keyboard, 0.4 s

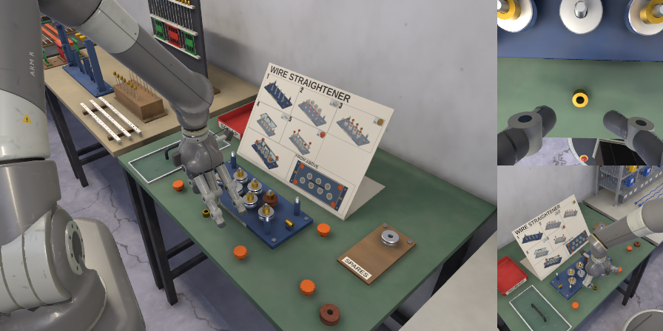R -137 650 755, 0 100 0, 61 0 -79, 44, tips 0 -35 176, 30 125 157, 0 33 178, -30 123 159. Base. Camera 725, -2 60 80, 100 4 0

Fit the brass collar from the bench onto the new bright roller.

> a1 f27 e2
